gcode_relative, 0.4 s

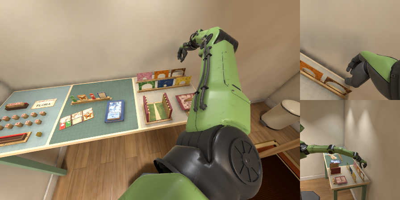R 501 -740 173, 10 0 -100, 84 -53 8, 19, tips 15 30 124, 24 63 125, 6 63 126, -10 40 66. Base. Head -43 49. Camera 107 -54 580, 48 -45 -76, -68 -73 0

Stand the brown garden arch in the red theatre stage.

G91 G1 X-0.1 Y0.2 Z-36.5 A0.0 B0.0 C0.0 S18.4
